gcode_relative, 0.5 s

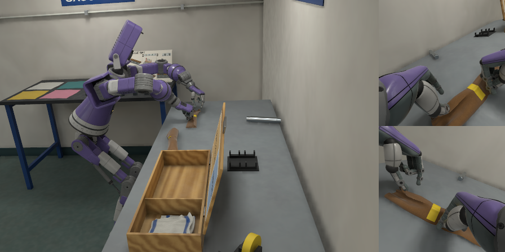R 525 -22 874, 4 27 -96, 100 0 4, 0, tips 8 53 121, 19 39 120, 6 47 65, -10 43 56. L 577 97 915, -1 -30 -95, -94 34 -9, 14, tips 15 -26 124, 15 -68 126, 6 -43 74, -10 -40 66. Base. Camera 795 -2041 1628, -12 92 -37, 99 11 -6

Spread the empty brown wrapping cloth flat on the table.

T1 G91 G1 X-0.2 Y-0.9 Z0.5 A2.9 B-0.3 C3.8 S0.0
T2 G91 G1 X-9.5 Y-23.3 Z-3.6 A-3.0 B-10.2 C-0.2 S14.1
